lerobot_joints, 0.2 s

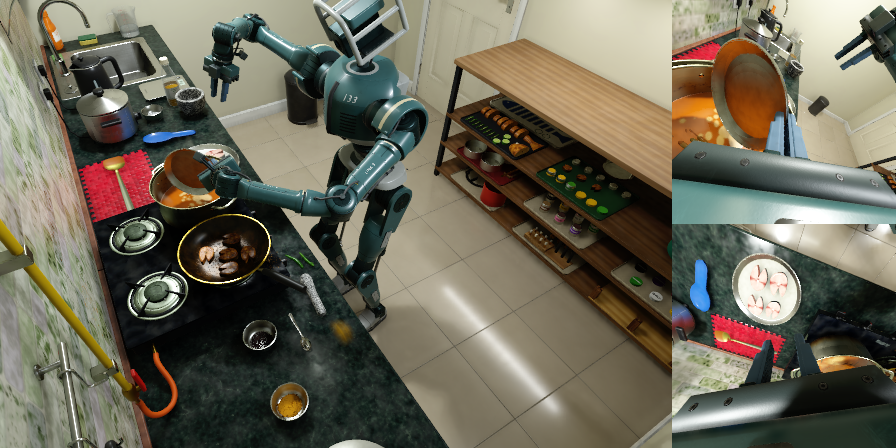R joints 129 73 -100 121 -80 101 -158, 384 -329 1206, 26 -9 -96, -41 89 -19, 30. L joints 74 18 -65 66 -51 63 -48, 538 -76 1147, -15 -93 -33, -95 6 29, 4. Torso joints 468. Base. Camera 861 997 1992, -41 -56 -72, -81 59 0
{"right_j1.pos": 129.3, "right_j2.pos": 72.9, "right_j3.pos": -100.2, "right_j4.pos": 121.0, "right_j5.pos": -80.4, "right_j6.pos": 101.3, "right_j7.pos": -158.3, "right_grip.pos": 27, "left_j1.pos": 73.5, "left_j2.pos": 17.7, "left_j3.pos": -65.0, "left_j4.pos": 66.3, "left_j5.pos": -51.0, "left_j6.pos": 63.3, "left_j7.pos": -48.2, "left_grip.pos": 3, "t1.pos": 467.7, "forward.pos": 0.0, "left.pos": 0.0, "turn_left.pos": 0.0}

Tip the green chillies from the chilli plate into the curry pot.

{"right_j1.pos": 129.3, "right_j2.pos": 72.9, "right_j3.pos": -100.2, "right_j4.pos": 121.0, "right_j5.pos": -80.4, "right_j6.pos": 101.4, "right_j7.pos": -158.3, "right_grip.pos": 27, "left_j1.pos": 71.5, "left_j2.pos": 17.3, "left_j3.pos": -62.8, "left_j4.pos": 63.9, "left_j5.pos": -47.9, "left_j6.pos": 64.9, "left_j7.pos": -50.1, "left_grip.pos": 0, "t1.pos": 467.8, "forward.pos": 0.0, "left.pos": 0.0, "turn_left.pos": 0.0}
